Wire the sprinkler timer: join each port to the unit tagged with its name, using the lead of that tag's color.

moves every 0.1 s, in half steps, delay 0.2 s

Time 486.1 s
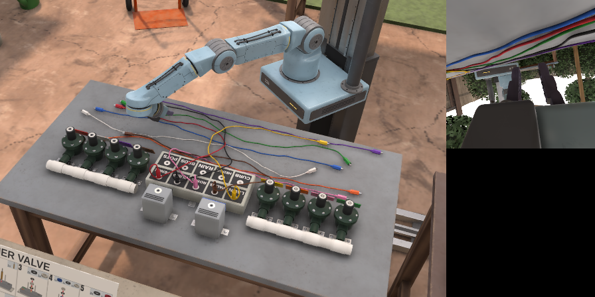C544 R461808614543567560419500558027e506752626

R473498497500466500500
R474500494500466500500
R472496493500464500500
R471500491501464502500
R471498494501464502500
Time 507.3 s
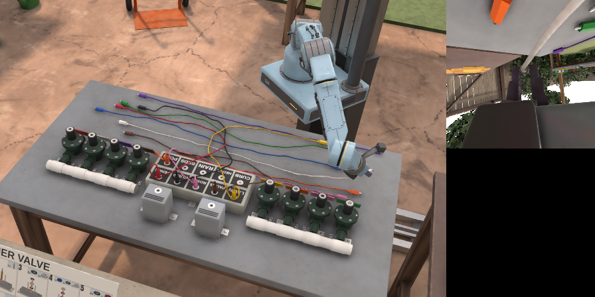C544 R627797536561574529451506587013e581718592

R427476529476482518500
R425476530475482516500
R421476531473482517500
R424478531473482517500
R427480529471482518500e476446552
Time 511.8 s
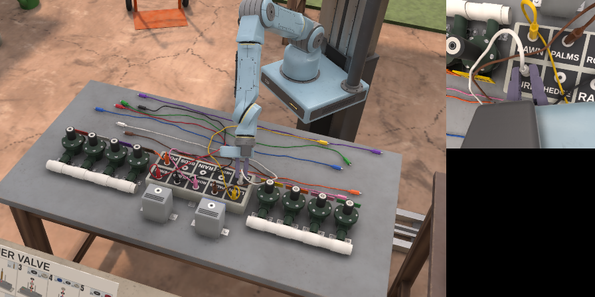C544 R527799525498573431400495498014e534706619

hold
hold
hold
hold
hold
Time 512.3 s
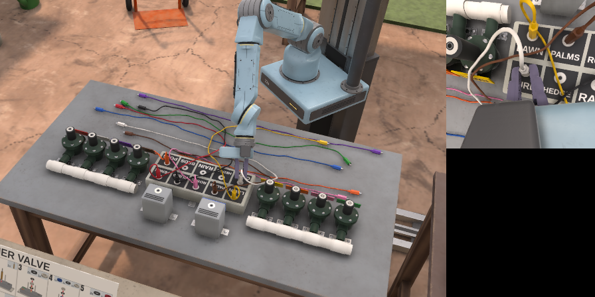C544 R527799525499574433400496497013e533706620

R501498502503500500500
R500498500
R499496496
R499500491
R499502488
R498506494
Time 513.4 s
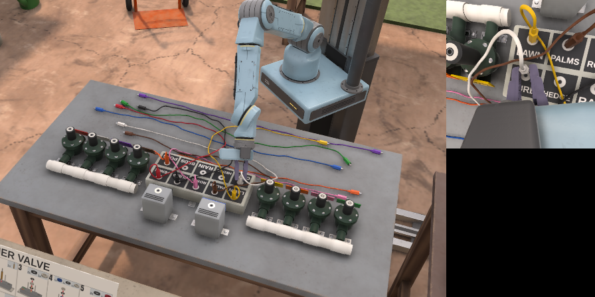C544 R526799524499574433400496497013e534707618

R500530500
R500536500
R499502498503500498500
hold
hold
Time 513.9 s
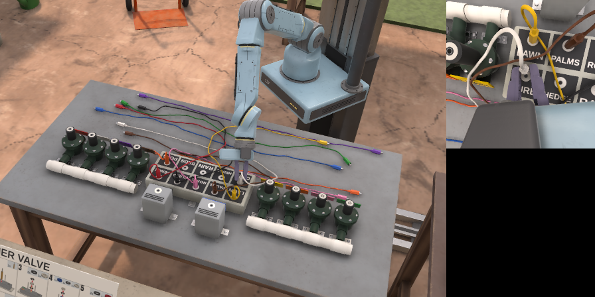C544 R527799523499573432400496497014e533707618

hold
hold
hold
R501500502502500499500
R502498506
R501496509
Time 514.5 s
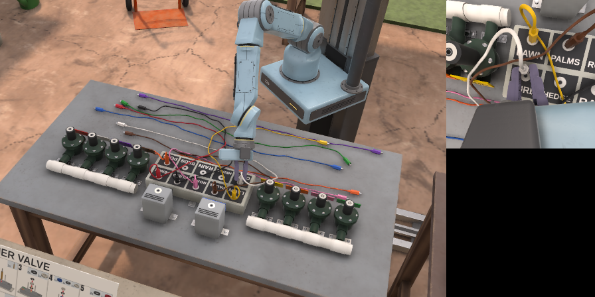C544 R527799524499574433400497497013e533707618

R500498510
R501500512
R503502510
R502506506
R498512501
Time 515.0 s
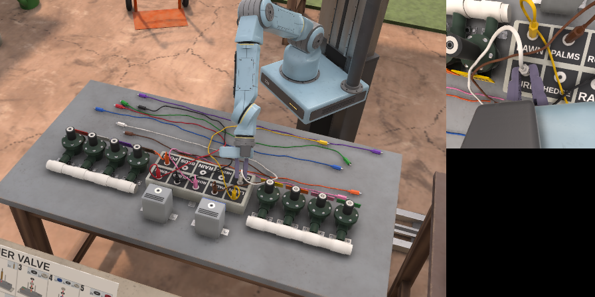C544 R527799526499574433400497497013e533706620

R500512500
R500518500
R500522500
R500526500
R500532500
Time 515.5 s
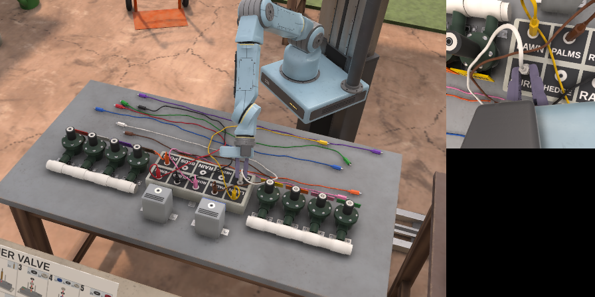C544 R527799526499573432400496497013e533706620

R500536500
R499502498502500499500
R498500501504500499500
R498500501504500499500
hold
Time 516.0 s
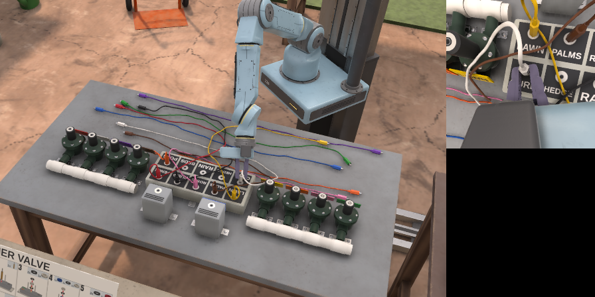C544 R527800526499574432400496497013e533706620

hold
hold
R501498502499500498500
R501496502496500498500
R500496500494500499500
R500498500494500502500
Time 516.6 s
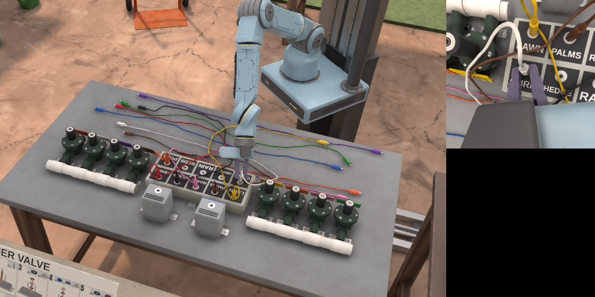C544 R527800526499574432400497497013e532706620

R500500500493500500500
R500500500493500500500
R500500500494500499500
R500500500494500499500
R500500500494500499500
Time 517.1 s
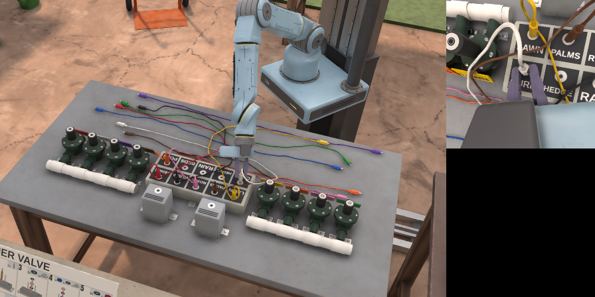C544 R527799526499569428400496497013e531706621

R499500498493500500500
R499500498494500502500
R500500500496500501500
R502500499497500500500
hold
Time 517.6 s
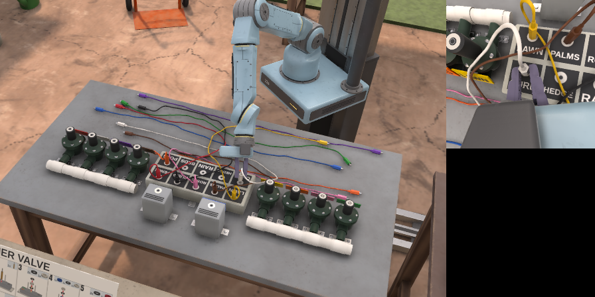C544 R527799526499566424400496498013e529707622

hold
hold
R500504500
R500508500498500501500
R500510500
R500510500
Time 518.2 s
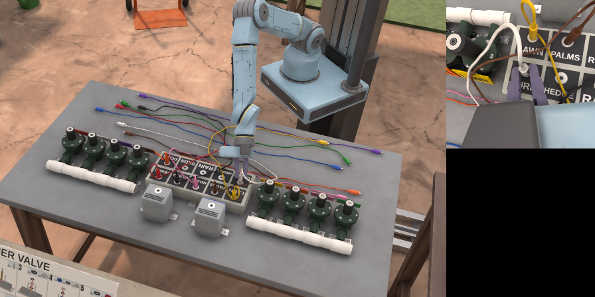C544 R527800526499565424400496498013e529708621

R500514500
R500516500
R498518501
R498498501502500499500
hold
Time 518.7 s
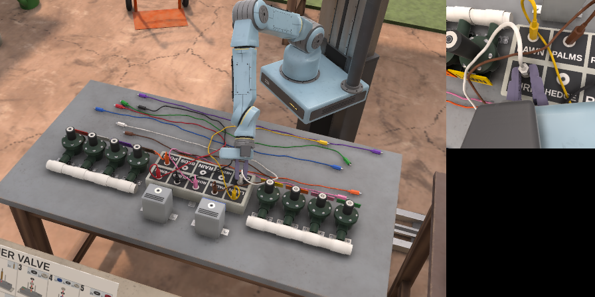C544 R527801526499563423400495498013e529709621

hold
hold
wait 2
R500500503
R500504503
R500510503
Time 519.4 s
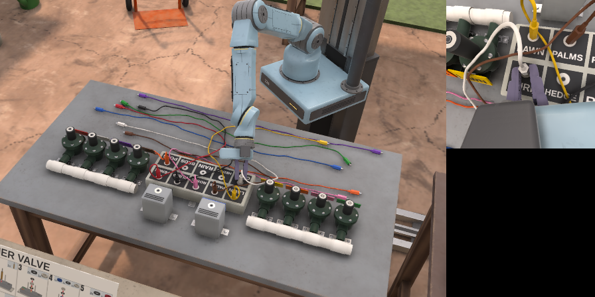C544 R527801526499564423400496498013e529709621

R500514503
R500520503
R500524503
R498528501
R498530501
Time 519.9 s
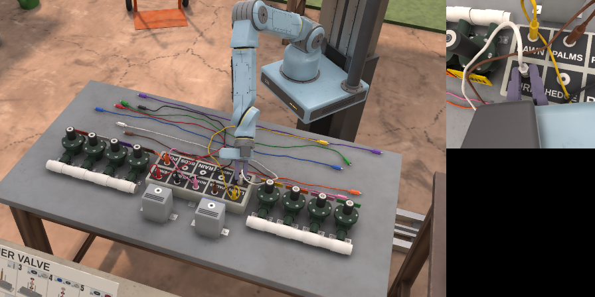C544 R527801526499562422400495498013e528710621

R500530503
R500534503
R499502498504500499500
R500502500
R500502500
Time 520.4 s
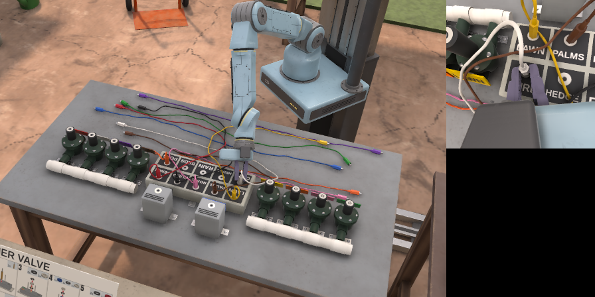C544 R527802526499562422400495498014e528710621

hold
hold
hold
R500500503504500499500
R500498503
hold
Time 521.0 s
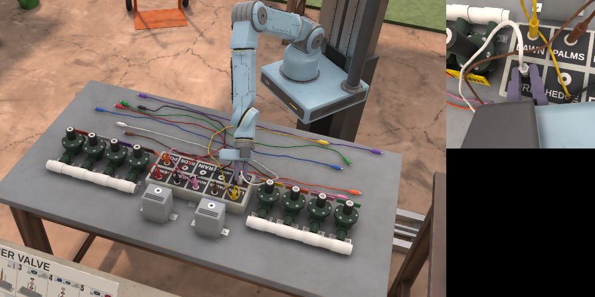C544 R527802526499563423400495498013e528710621

hold
R500504503
R500510503
R500512503
hold
hold
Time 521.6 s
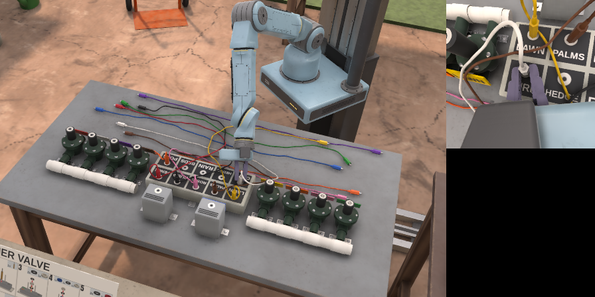C544 R527802526499563422400495497013e528710621

R499500498500500500500
hold
hold
hold
R500500500
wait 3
R500500500500500500513
hold
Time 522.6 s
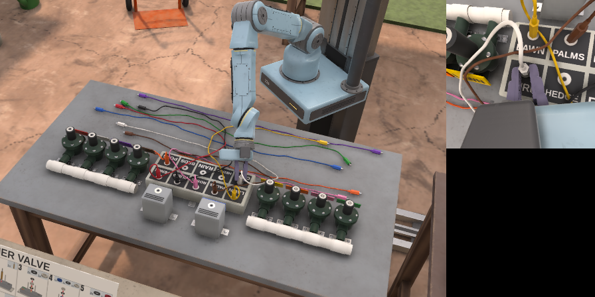C544 R527802526499563422400495497013e528710621

hold
hold
R500496503502500499500
R503480518503502498500
R505460531505506494500
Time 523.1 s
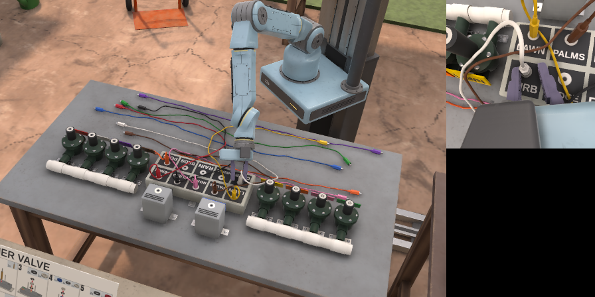C544 R527802526499564423400495497027e528710621

R507438537509512489500
R511434532514516482500
R525444531515520477500
R540464531517522475500
R553484528518522474500
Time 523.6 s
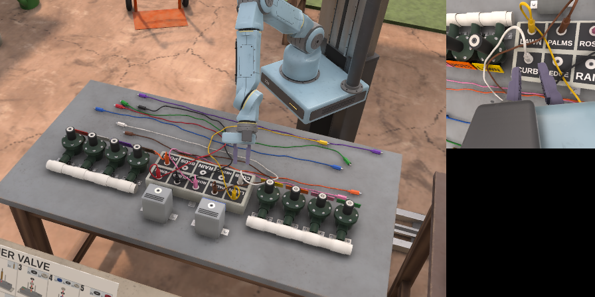C544 R530788535499571429401508510027e534695630

R560490531518522474500
R561494532518522474500
R562496531518522474500
R567498530518522474500
R567500530518522474500
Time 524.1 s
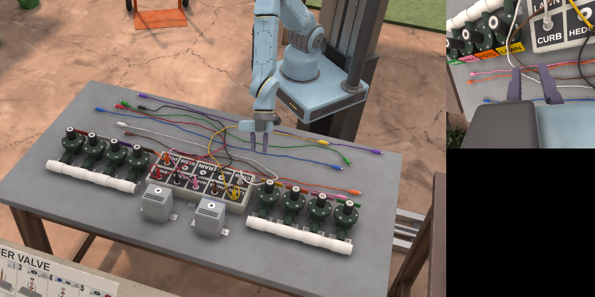C544 R546785543504581442410528533027e547686631

R570500531518522474500
R567502530518522474500
R568502532518522474500
R568502532517522475500
R571504530517522473500
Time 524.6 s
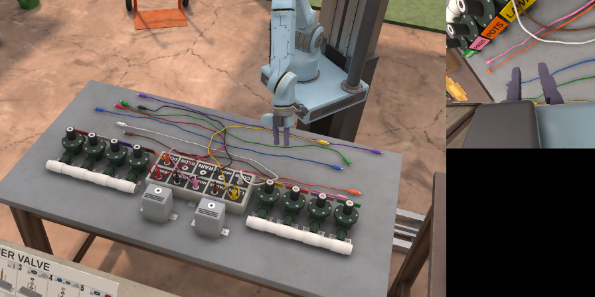C544 R565785552514588455428540557027e558681631

R572506531517522473500
R570504531518522474500
R572504531518520474500
R571506530518520474500
R571506530518522474500
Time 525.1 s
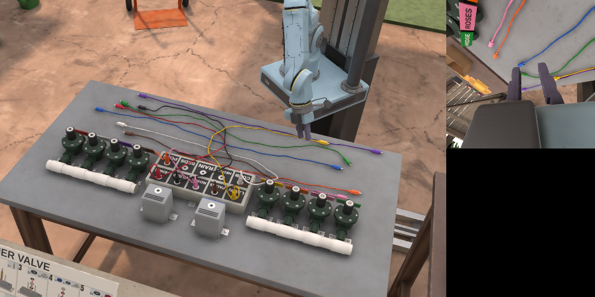C544 R584786561528590466453544577027e563679632

R571506530518522474500
R568508529517522475500
R570510528517522473500
R572512527517522473500
R568514525518522474500
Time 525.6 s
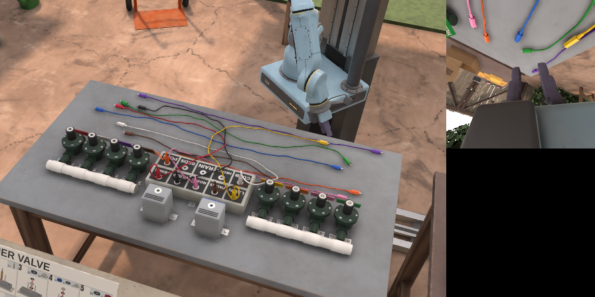C544 R604788569543586473481538591027e564680630

R569514524518522474500
R568518522517522473500
R565522522517522473500
R563524518517520475500
R563528518517520475500
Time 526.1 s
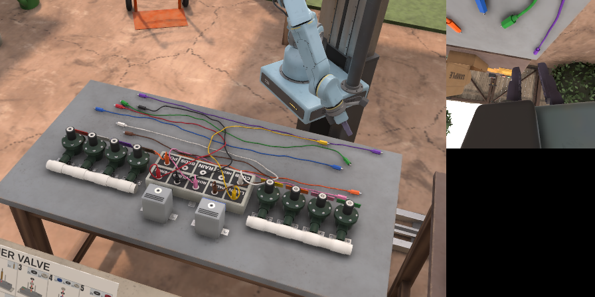C544 R622792575558578476509523597027e555689622

R557534513517520475500e418624441
R550536508515520477500
R547536503513516481500
R533538501511514485500
R520528500507508490500
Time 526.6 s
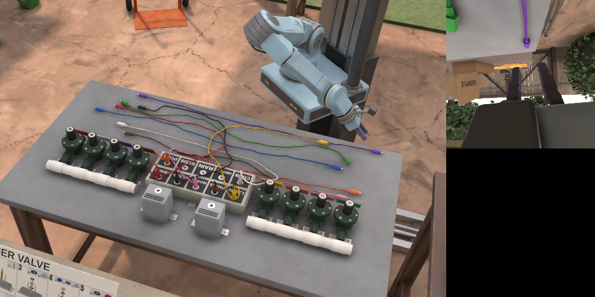C544 R637801578569568476530504595027e536721607

R507512500
hold
hold
R512508496498500501496
R524518492
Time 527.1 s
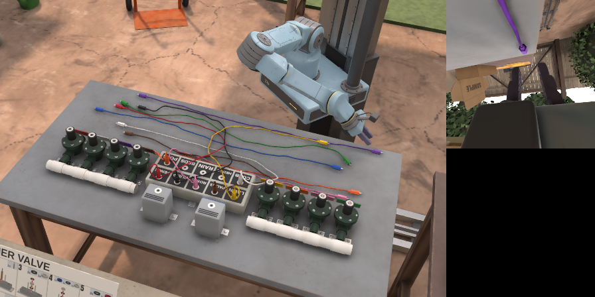C544 R640804578571566475533499594027e534730604

R532526489
R532532489501500502500
R522532493
R510530497
R502524499
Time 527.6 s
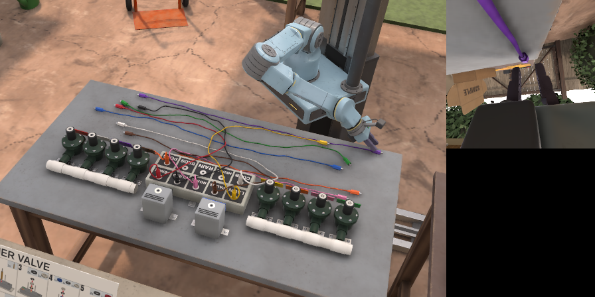C544 R647811575570567475533500594023e540739598

R501522502
R500512500
R500512500498500501478
hold
R500512500500500503500
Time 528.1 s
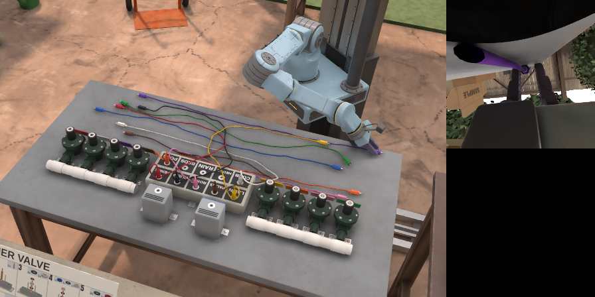C544 R647814575571566475533500594022e539744597

R498512494
hold
hold
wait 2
R487490492496498508500
R476468495492492513500
